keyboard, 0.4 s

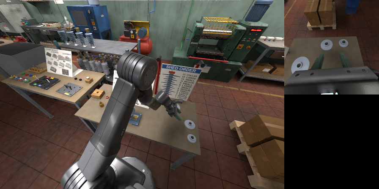R 279 613 390, 67 72 -16, -23 0 -97, 52. Base. Head -62 45. Camera 763, 0 71 71, 100 0 0

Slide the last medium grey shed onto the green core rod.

> d98 f43 w4 e13
